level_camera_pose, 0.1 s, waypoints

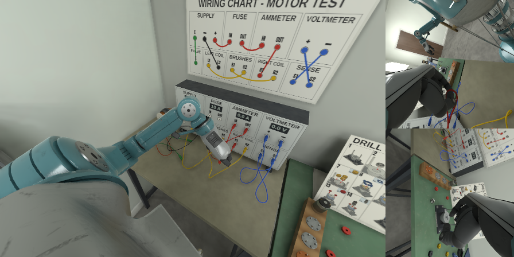R 501 470 -115, 39 92 3, -6 0 100, 11, tips 18 28 106, 17 66 108, 6 43 74. L 106 414 320, 35 91 23, -56 1 83, 0, tips 17 -41 106, 20 -48 107, 6 -45 63. Base. Head 46 40. Camera 633, 0 65 76, 100 0 0
R625618221539592503494500600011t500500500i500500500m500500500 L527604330535591523444501583000t500500500i500500500m500500500 B500500500 E500500

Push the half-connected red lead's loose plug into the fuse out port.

R625617221539592503493500600011i500500499 L526604330535591523444501583001t505475480i506522479m500500501 E497503
